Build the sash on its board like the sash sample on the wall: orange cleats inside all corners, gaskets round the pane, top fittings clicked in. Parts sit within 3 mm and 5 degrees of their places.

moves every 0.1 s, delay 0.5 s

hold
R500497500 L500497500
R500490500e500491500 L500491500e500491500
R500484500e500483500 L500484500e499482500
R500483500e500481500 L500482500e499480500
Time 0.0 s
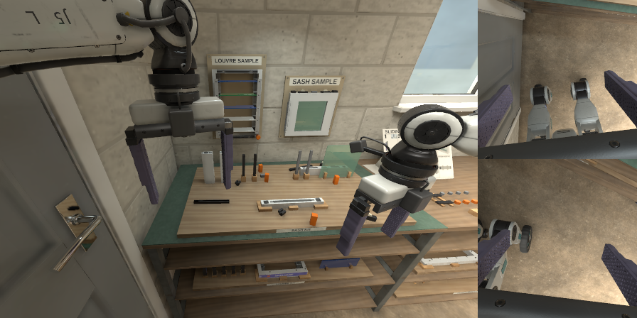C527 R570586313500600500595500532128e628524265 L475553317500600500595500532128e423498264 E481528

R500487500e500486500 L500487500e499486500
L500494500
R500499500
hold
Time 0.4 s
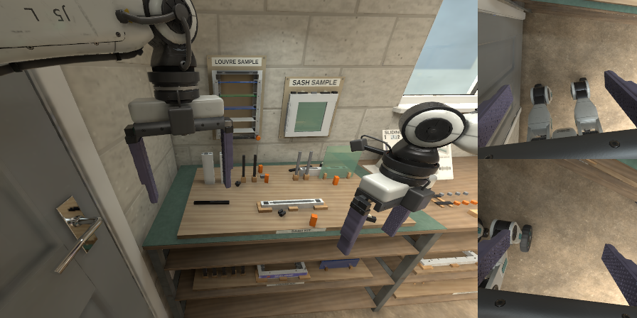C527 R570585313500600500595500532128e628525265 L475553317500600500595500532128e423499264 E481528

hold
hold
hold
B500500495
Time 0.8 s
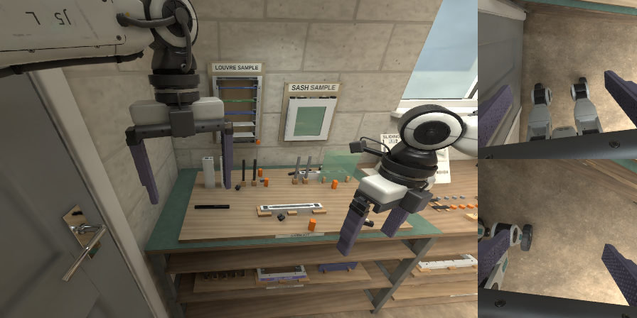C527 R570586313500600500595500532128e628524265 L475553317500600500595500532128e423498264 E481528

B500500486
B500500476
R501500500 L501500500 B500500467
B500500459
B500500451
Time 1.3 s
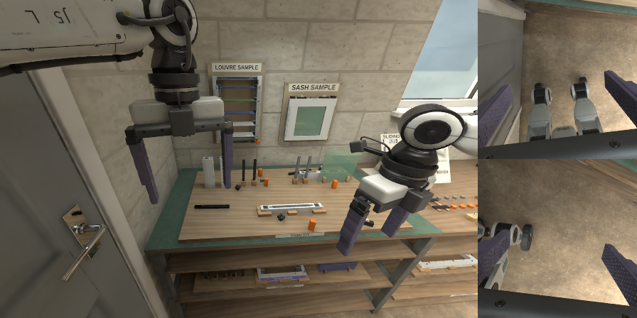C527 R570586313500600500595500532128e628524265 L475553317500600500595500532128e423498264 E481528

R501500499 L501500500 B500500443
B500500436
L501500500 B500500431
B500500427
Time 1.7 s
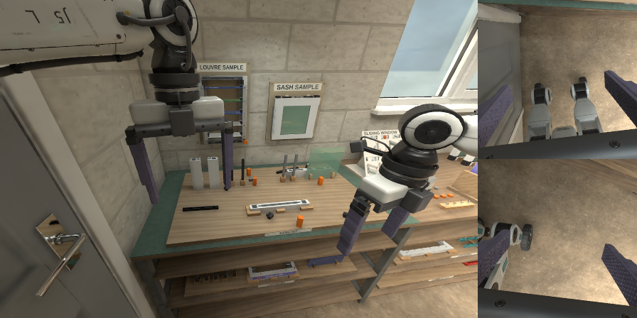C527 R571585313500600500595500532128e627524267 L475553317500600500595500532128e423498263 E481528

B500500424
B500500422
B500500421
B500500422
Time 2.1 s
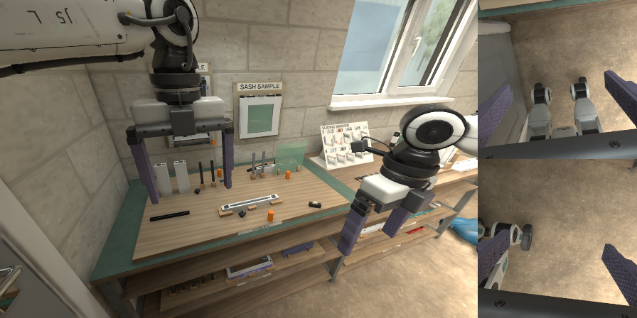C527 R571585313500600500595500532128e627524268 L476553317500600500595500532128e422498262 E481528

B500500423
B500500426
B500500430
B500500436
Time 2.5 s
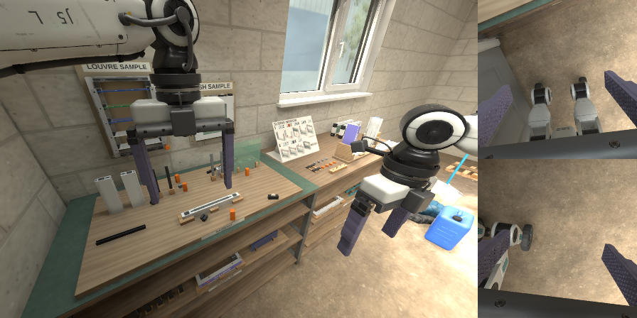C527 R571585313500600500595500532128e627524269 L476553317500600500595500532128e422498261 E481528

B500500442
B500500449
R500500500 B500500456
L499500500 B500500465
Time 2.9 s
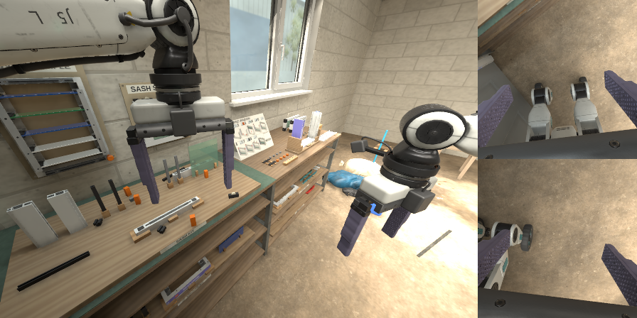C527 R571586313500600500595500532128e627524268 L476553317500600500595500532128e422498262 E481528

B500500474
R499500500 B500500484
R499500501 L499500500 B500500493
B504500499
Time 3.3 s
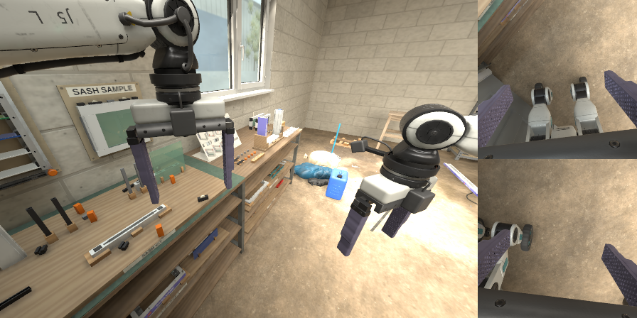C527 R571585313500600500595500532128e627524267 L476553317500600500595500532128e423498263 E481528

B513500500
B523500500
B533500500
B542500499
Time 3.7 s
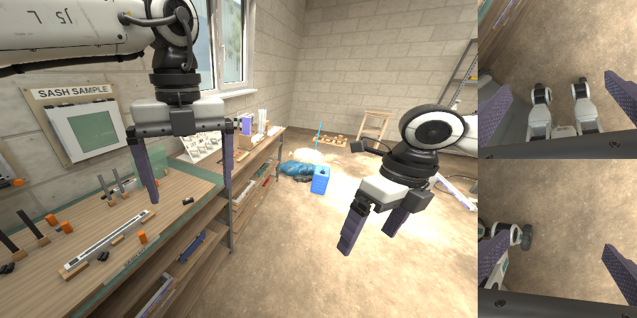C527 R570586313500600500595500532128e628524265 L475553317500600500595500532128e423498264 E481528

B549500499
B555500499
B560500499
B564500499
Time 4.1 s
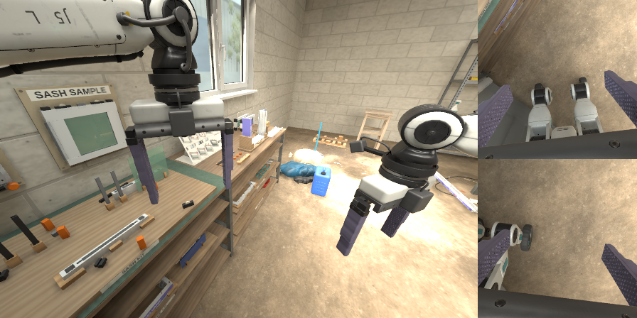C527 R570585313500600500595500532128e629524264 L475553317500600500595500532128e424498262 E481528

B566500499
B566500499
B566500499
B564500499
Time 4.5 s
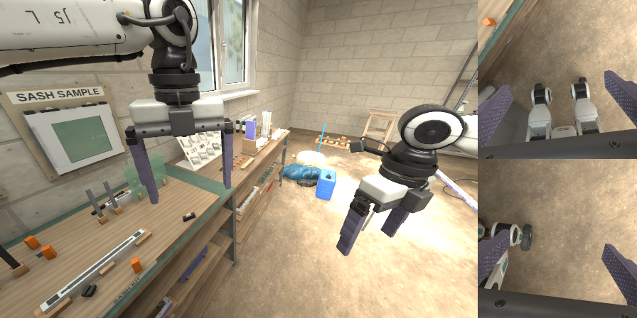C527 R570585313500600500595500532128e629524262 L475553317500600500595500532128e424498261 E481528

B560500499
B554500499
B548500500
B541500500
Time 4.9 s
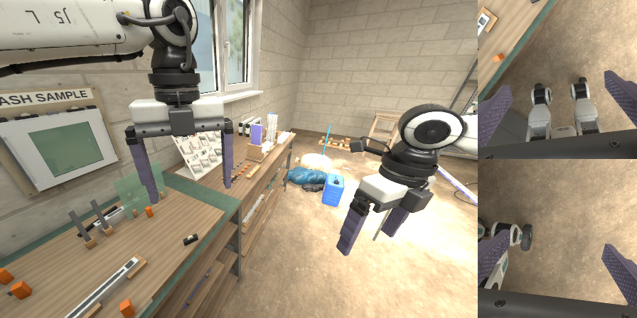C527 R571586313500600500595500532128e629524262 L475553317500600500595500532128e425498260 E481528

B532500499
B523500499
B513500500
B505500502
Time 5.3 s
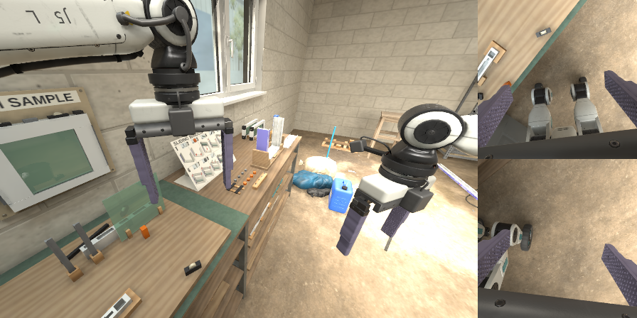C528 R571586313500600500595500532128e629524263 L475553317500600500595500532128e424498261 E481528

B500500510
B499500524
R499500500 L499500500 B500500539
R498500501 B501500552
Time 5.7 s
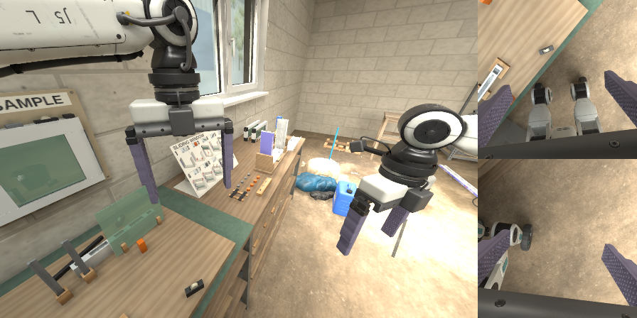C528 R571586313500600500595500532128e628524264 L475553317500600500595500532128e424498263 E481528

L498500500 B501500561
B500500567
B500500570
B500500570
